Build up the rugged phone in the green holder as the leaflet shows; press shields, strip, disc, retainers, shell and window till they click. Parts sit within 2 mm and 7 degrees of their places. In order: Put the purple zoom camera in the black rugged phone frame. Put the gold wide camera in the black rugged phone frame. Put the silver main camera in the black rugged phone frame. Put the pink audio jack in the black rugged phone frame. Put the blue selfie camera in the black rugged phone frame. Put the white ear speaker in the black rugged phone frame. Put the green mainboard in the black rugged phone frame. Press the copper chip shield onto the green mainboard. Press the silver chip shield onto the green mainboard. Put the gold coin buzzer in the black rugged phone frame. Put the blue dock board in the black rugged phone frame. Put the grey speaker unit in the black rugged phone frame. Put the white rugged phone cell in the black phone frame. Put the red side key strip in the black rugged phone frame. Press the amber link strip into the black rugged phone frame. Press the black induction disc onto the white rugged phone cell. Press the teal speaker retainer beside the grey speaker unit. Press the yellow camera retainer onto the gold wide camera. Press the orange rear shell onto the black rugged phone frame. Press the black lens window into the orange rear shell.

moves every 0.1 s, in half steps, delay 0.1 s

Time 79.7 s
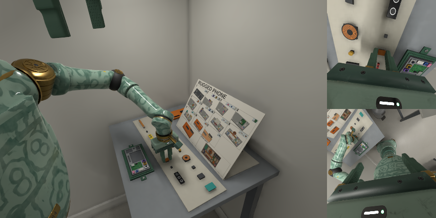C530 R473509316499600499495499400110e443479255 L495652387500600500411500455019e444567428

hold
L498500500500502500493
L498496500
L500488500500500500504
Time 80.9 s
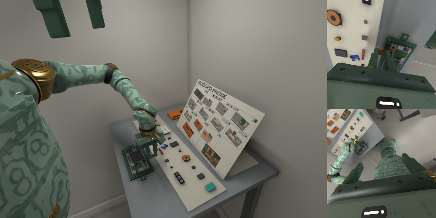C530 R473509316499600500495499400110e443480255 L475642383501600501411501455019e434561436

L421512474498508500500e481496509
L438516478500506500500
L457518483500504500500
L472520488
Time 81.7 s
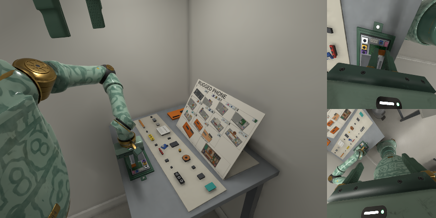C530 R473509316499600499495499400110e443479255 L459648377501600500408501460019e431563437

hold
hold
hold
L502500500
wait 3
L500508500500500500490
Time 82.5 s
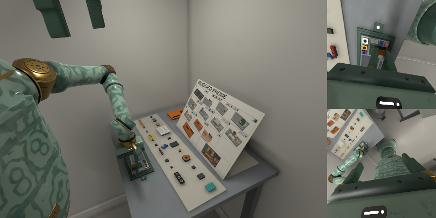C530 R473509316499600499495499400110e443479255 L459648377501600500408501460019e431563436

L500514500
L500514500
L500512500
L500510498
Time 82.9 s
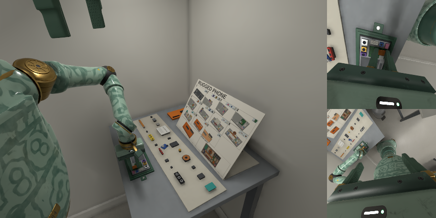C530 R473510316499600499495499400110e443479255 L459651377500600500408500460019e431564436

L500508500500500500500
L500510500
L500512500
hold
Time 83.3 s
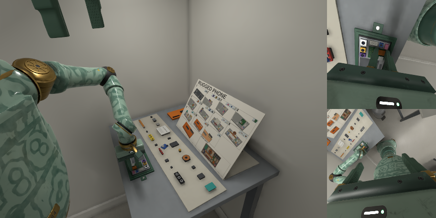C530 R472509316499600500495500400110e443479255 L459651377500600500408500460019e432565436

hold
L500506500498500500510
L500500500498500500505
L500500500500500500500
L500498500
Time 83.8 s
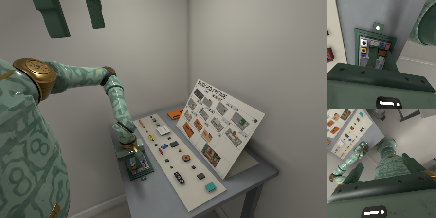C530 R473510316499600499495499400110e443479255 L459652377500600500408500460024e431565436

L500492500
L500484500
L505476505500498500500
L508472511500492500500
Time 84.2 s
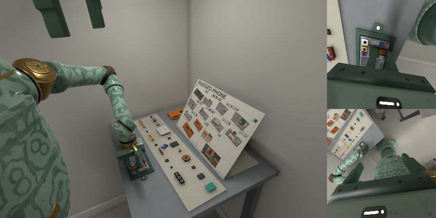C530 R473509316499600499495499400110e443479255 L460648378500600500409500459024e431563436

L511472517500484500500
L513474520500476500500
L515474528500470500500
L518472536500466500500
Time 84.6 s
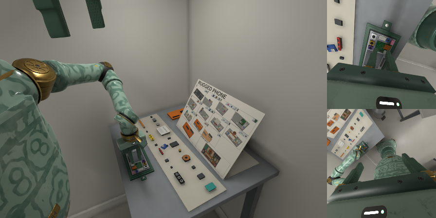C530 R473510316499600499495499400110e443479255 L463642382500600500417500444024e428559439

L519476544500464500500
L518480550502464500500
L517484554502466500500
L517486558500466500500
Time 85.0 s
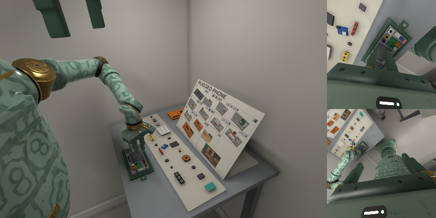C530 R473509316499600500495499400110e443479255 L467638393500600500435500424024e422553442

L516490564500464502500
L517492566500466502500
L517496568500466500500
L518498572502464500500
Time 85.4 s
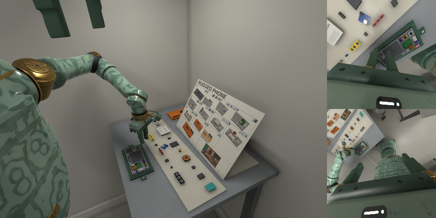C530 R473509316499600500495499400110e443479255 L471636408500600499458499409024e417548444

L516500572502464500500
L516500572500466500500
L516502576500466500500
L516504576502466500500
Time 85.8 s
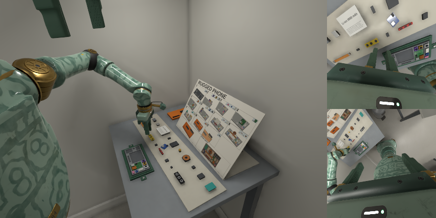C530 R473509316499600500495500400110e443479255 L474636425500600499484499401024e414546444

L518506576502466500500
L518506576500464500500
L518506574500464500500
L518508572502466500500
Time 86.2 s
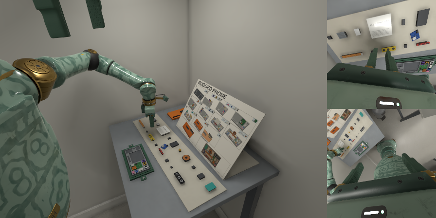C530 R473509316499600500495500400110e443479255 L478637442500600499512499401024e415547444

L517508570502466500500
L514508565502466500500
L512508553502470500500
L510508537502476500500
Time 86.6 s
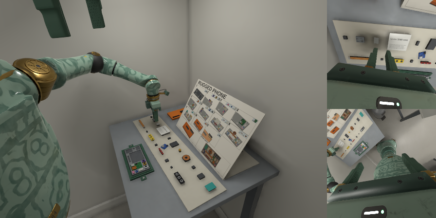C530 R473509316499600500495499400110e443479255 L481639456500600500536500407024e419550443

L505506521502484500500
L502504510500490500500
hold
L500500500502498500500
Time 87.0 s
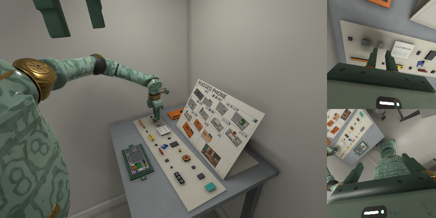C530 R473509316499600500495499400110e443479255 L482641459500600499545500410024e421552442

hold
hold
L500514502
L500530502
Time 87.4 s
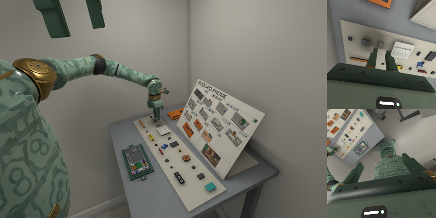C530 R473509316499600499495499400110e443479255 L482642459500600500545500411024e421552442

L500536500
L500530500
L498524500e514508496
L498518500
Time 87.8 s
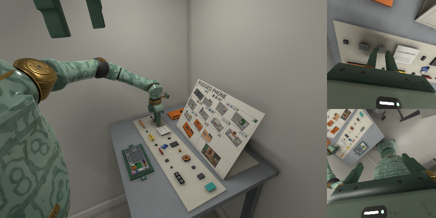C530 R473509316499600500495499400110e443479255 L482649459500600500545500411024e424556441

L500512500
L500508498
hold
L500500500
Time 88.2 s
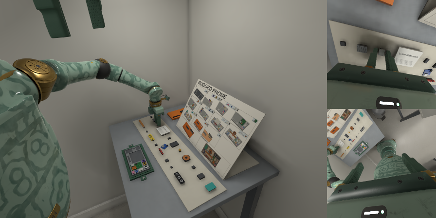C530 R473509316499600499495499400110e443479255 L482651459500600500545500411024e425557440

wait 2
L498498500500500500493
hold
L500500500500500500494
L500500500
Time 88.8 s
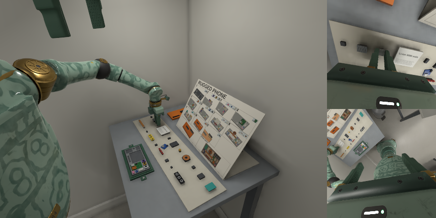C530 R473509316499600499495499400110e443479255 L482651459500600500545500411015e425557440

L500498500
L500492500
L500482498500500498494
L496472490500500498504
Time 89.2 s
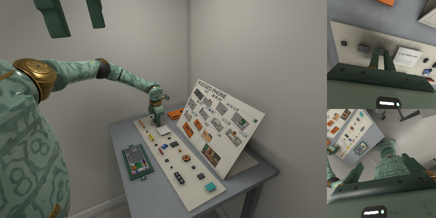C530 R473510316499600499495499400110e443480255 L482649459500600500545500411015e424555441

L493466481
L487468459
L484474438
L482480422498502502500
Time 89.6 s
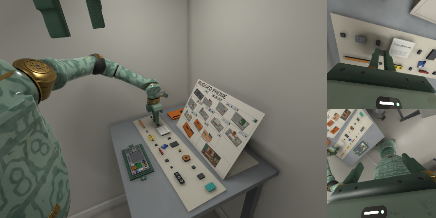C530 R473510316499600499495499400110e443480255 L480643451501600501545500411015e419550443

L480486410
L479490406500502500500
L479494406
L481496406498502500500
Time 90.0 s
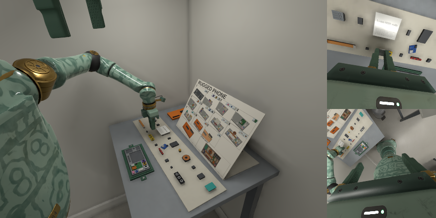C530 R473510316499600499495499400110e443480255 L476641431501600501544501410015e416548444

L483498406
L481498406
L481500406500502500500
L481502408
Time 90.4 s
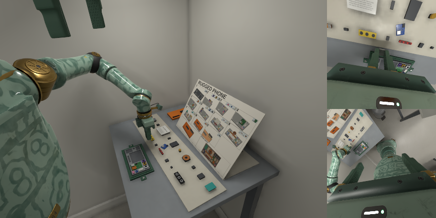C530 R473510316499600499495499400110e443479255 L472641409500600500542500409015e419551443

L479504408
L477508406498502500500
L478512410e540532482
L480516426500502500500
